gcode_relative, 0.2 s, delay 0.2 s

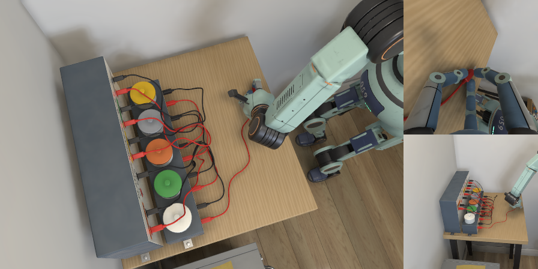R 417 -67 18, -16 -75 -64, -92 -13 38, 14, tips 0 -15 146, 13 8 146, -13 8 146. Camera 668 385 1026, -6 -33 -94, -97 22 -2

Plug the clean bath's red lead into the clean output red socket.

G91 G1 X0.1 Y0.3 Z-0.3 A0.0 B0.0 C0.0 S0.0
M100 (thumb) 0.0 8.5 -4.6
M100 (index) -10.3 -5.7 -6.6
M100 (middle) 10.5 -6.5 -6.6
